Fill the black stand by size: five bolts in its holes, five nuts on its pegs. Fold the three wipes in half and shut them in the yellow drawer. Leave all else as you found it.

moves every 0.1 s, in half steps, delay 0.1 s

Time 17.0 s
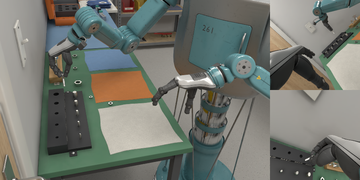C532 R439613449500600500401500513004t515536624i521555625m504556626e494599503 L531612408459591494590542514096t515512623i521394624m504394625e638607399

R510512414498494499500
R509514415499494502500
R508516417499494502500
R506518421500494500500t502517494
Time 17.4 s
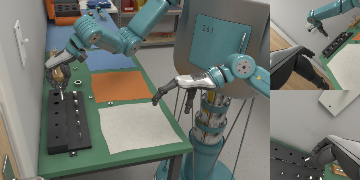C532 R440616431500600500400500509004t515536624i521555625m504556626e495596490 L531613408459591494590542514096t515512623i521394624m504394625e638607399

R504520427
R504520431497496501500
R503520437497496501500
R500522443
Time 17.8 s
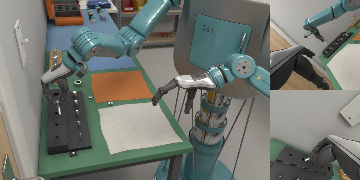C532 R441621415501600500400501506004t515536624i521555625m504556626e497591479 L531613408459591494590542514096t515512623i521394624m504394625e638607399

R499524449
R499526456
R500528463
R501528470
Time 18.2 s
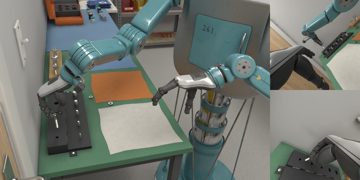C532 R441626406501600500400501506004t515536624i521555625m504556625e499585471 L531613408459591494590542514096t515512623i521394624m504394625e638607399

R498518483
hold
R500500500t500511496i499496498m501492496
hold
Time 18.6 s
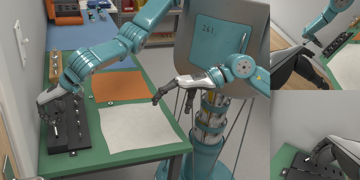C532 R441628405501600499400501505005t515536624i521556625m504556626e500583469 L531613408459591494590542514096t515512623i521394624m504394625e638607399

R500500500
hold
hold
R500502500503500502500
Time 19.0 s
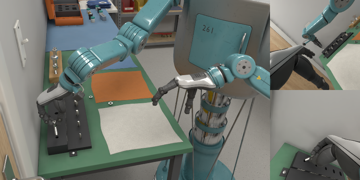C532 R441628405500600500400500505005t515536624i521556624m504556625e500584469 L531613408459591494590542514096t515512623i521394624m504394625e638607399

R501506498505500503500
R500508496505500503500
R500508496505500503500
R502508497505500503500
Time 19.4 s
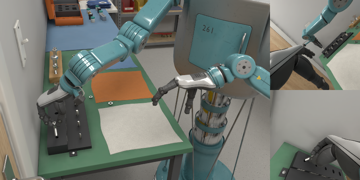C532 R441629404498600503400498506005t515536624i521556624m504556625e501582467 L531613408459591494590542514096t515512623i521394624m504394625e638607399

R501508498505500503500
hold
hold
hold
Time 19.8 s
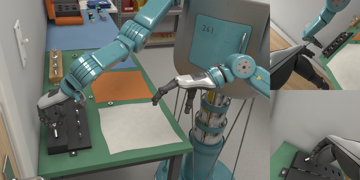C532 R441630404497600505400497505005t515536624i521556624m504556625e501581466 L531613408459591494590542514096t515512623i521394624m504394625e638607399

hold
R502502501
hold
R501504503
R499504502
R500504500
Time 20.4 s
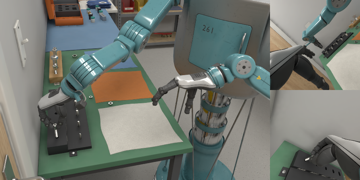C532 R441631405497600506400497506005t515536624i521556624m504556625e501581466 L531613408459591494590542514096t515512623i521394624m504394625e638607399

R501504498
R501506498
R500506500
R500506500
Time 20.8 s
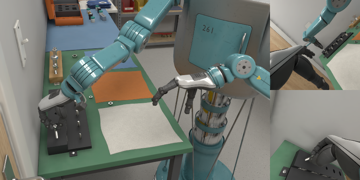C532 R441632404497600506400497506005t515536624i521556624m504556625e501581466 L531613408459591494590542514096t515512623i521394624m504394625e638607399

R500508500
R500508500
R500508500
R500510500
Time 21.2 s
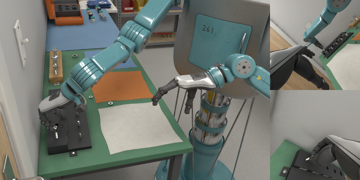C532 R441634404497600506400497506005t515536624i521556624m504556625e502581466 L531613408459591494590542514096t515512623i521394624m504394625e638607399

R500510500
R500508500
R500508500
R500508500
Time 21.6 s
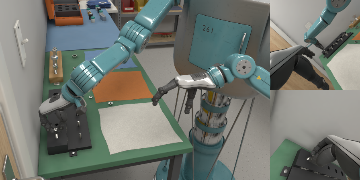C532 R441636405497600506400497506005t515536624i521556624m504556625e502581465 L531613408459591494590542514096t515512623i521394624m504394625e638607399

R501508498
R500508500
R500506500
R500506500
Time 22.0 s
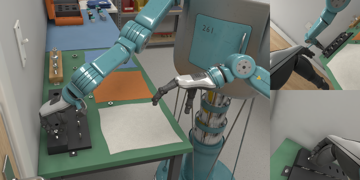C532 R441637404497600505400497506005t515536624i521556624m504556625e502581465 L531613408459591494590542514096t515512623i521394624m504394625e638607399

R500506500
R500508500
R500500500t501514496m501491496
Rt501515495
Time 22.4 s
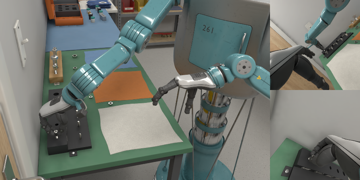C532 R441637404497600505400497505005t516536624i521556624m504556625e502580464 L531613408459591494590542514096t515512623i521394624m504394625e638607399

hold
hold
Ri500495498m500491495
hold
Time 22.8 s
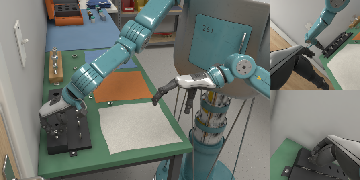C532 R441637404497600505400497505005t516536624i521556624m505556625e502580465 L531613408459591494590542514096t515512623i521394624m504394625e638607399

R501502503t500510497i500496499m500493497
Rt500503499i500499500m500498500
Rt500499500i500501500m500501500
Rt500499500i500501500m500501500
Rt500498500i499502500m501502500
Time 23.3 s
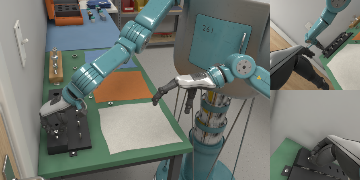C532 R441637405497600506400497506008t516534624i521557625m504557626e502581465 L531613408459591494590542514096t515512623i521394624m504394625e638607399

R500500500t500498500i499503500m501503500
Rt500494500i500507500m500509500
Rt499492500i500508501m500509500
Rt499494500m499507500
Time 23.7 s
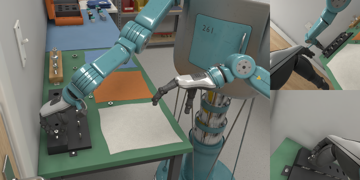C532 R441638405497600506400497506020t516529624i521563625m505565626e502581465 L531613408459591494590542514096t515512623i521394624m504394625e638607399

hold
hold
Ri501501500
hold
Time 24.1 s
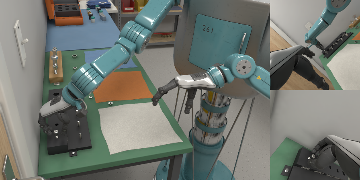C532 R441637405497600506400497506026t515526624i521567626m504568626e502581465 L531613408459591494590542514096t515512623i521394624m504394625e638607399

hold
hold
R500482500
R502464501
R503456504
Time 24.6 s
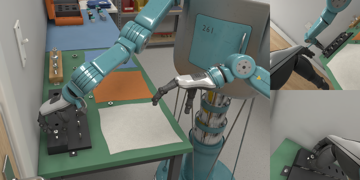C532 R441633405497600505400497505027t515526624i521567626m504568626e502582466 L531613408459591494590542514096t515512623i521394624m504394625e638607399

R504454509
R504450521
R506448533
R505454544
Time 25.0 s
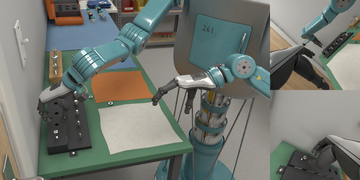C532 R443622410497600505400497505027t515526624i521567626m504568626e500586471 L531613408459591494590542514096t515512623i521394624m504394625e638607399

R503466552
R501480556
R498492556
R495498559
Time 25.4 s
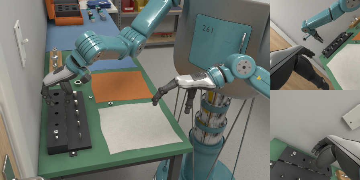C532 R443618421497600505400497505027t515526624i521567626m504568626e498592480 L531613408459591494590542514096t515512623i521394624m504394625e638607399

R492498564501502498500
R489498572498504499500
R486498577498506499500
R485500581498506499500
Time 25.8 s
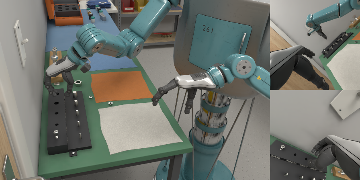C532 R440618436498600504400497508027t515526624i521567626m504568626e497598491 L531613408459591494590542514096t515512623i521394624m504394625e638607399

R481500583498506499500e488514567
R478500588497506496500
R476498592497506496500i500501500
R475498594498508499500
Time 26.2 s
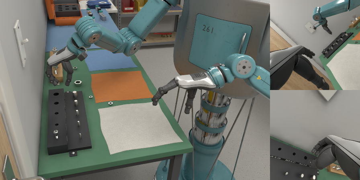C532 R436618452499600502401499512027t515526624i521567626m504568626e495601506 L531612408459591494590542514096t515512623i521394624m504394625e638607399

R474498595498508499500
R473500597498508499500
R473500597498506499500
R473500597498506499500
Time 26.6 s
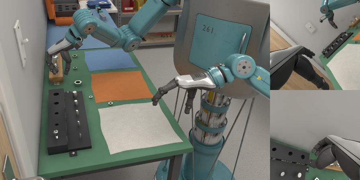C532 R430618475500600500402500517027t515526624i521568626m504568626e496602520 L531613408459591494590542514096t515512623i521394624m504394625e638607399

R472500594498506499500
R473500593
R476500592502504501500
R475500594502504501500
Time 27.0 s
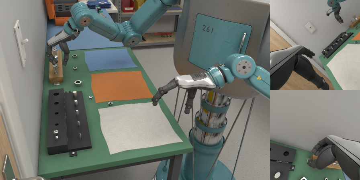C532 R425618495500600500402500521027t515526624i521568626m504568626e498601533 L531613408459591494590542514096t515512623i521394624m504394625e638607399

R474502595500504500500
R475502598500504500500e510486556
R475502598
R475500598502504501500
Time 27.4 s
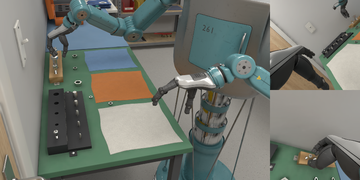C532 R420618512500600499403500522027t515526624i521568626m504568626e500599544 L531613408459591494590542514096t515512623i521394624m504394625e638607399

R476502596
R475504594500504500500
R475504589
R474504587
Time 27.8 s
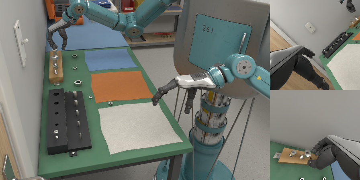C532 R415618532500600499403500525027t515526624i521568626m504568626e502596551 L531612408459591494590542514096t515512623i521394624m504394625e638607399

R475504582502502501500
R476506576
R475504569502502501500
R475506564500502500500
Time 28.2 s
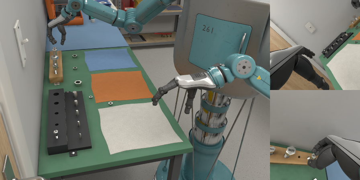C532 R409620550500600500403500526027t515526624i521568626m504568626e502593555 L531613408459591494590542514096t515512623i521394624m504394625e638607399

R477506561
R480506553
R478506547502502501500
R477510540
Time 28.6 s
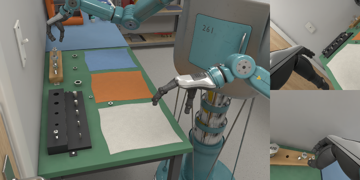C532 R405621560500600500404500527027t515526624i521568626m504568626e499589557 L531613408459591494590542514096t515512623i521394624m504394625e638607399

R479514534
R482526529
R482536524
R484542521
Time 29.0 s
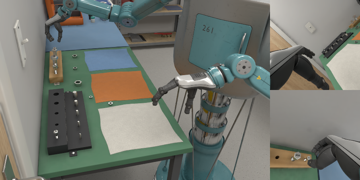C532 R401627567500600500404500527027t515526624i521568626m504568626e496587557 L531613408459591494590542514096t515512623i521394624m504394625e638607399

R485540515
R491528509
hold
hold
